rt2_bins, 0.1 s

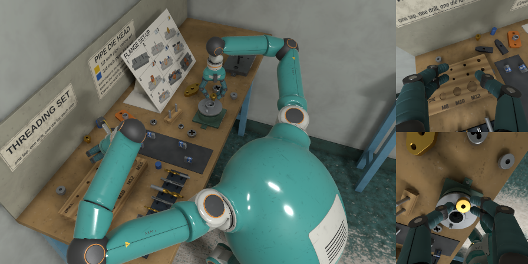R 459 -236 94, 0 1 -100, -68 -73 0, 30, tips 0 -24 145, 12 23 147, -12 23 147. L 470 299 202, 65 11 -75, 1 -99 -14, 48, tips 0 33 145, 12 -32 146, -12 -32 147. Base. Camera -174 567 980, 45 -50 -74, -74 -67 0

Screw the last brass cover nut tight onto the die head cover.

0 128 128 128 128 128 127 215 128 129 128 128 127 128 128 127 128 128 128 128 128 128 128 158 128 128 128 128 128 128 128 128 128 128 128 128
